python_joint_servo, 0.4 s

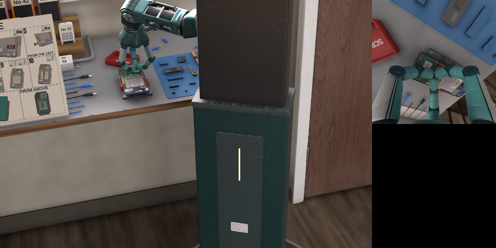R joints -75 16 79 -29 -68 -129, 237 414 41, -2 1 -100, -88 -48 2, 4, tips 0 -10 136, 9 5 137, -9 5 137. Torso joints 821. Base. Camera -1395 -237 979, 80 24 -55, 26 -96 -5
arm.servo_j([-1.313, 0.281, 1.374, -0.507, -1.187, -2.243])
arm.gripper.move(0.004)
arm.move_thumb(0.000, -0.010, 0.136)
arm.move_index(0.009, 0.005, 0.137)
arm.move_middle(-0.009, 0.005, 0.137)
torso.move(0.821)
base.move(0.000, 0.000, 0.000)

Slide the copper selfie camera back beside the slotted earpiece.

arm.servo_j([-1.227, 0.339, 1.260, -0.449, -1.084, -2.289])
arm.gripper.move(0.000)
arm.move_thumb(0.000, -0.006, 0.133)
arm.move_index(0.003, 0.002, 0.131)
arm.move_middle(-0.002, 0.001, 0.131)
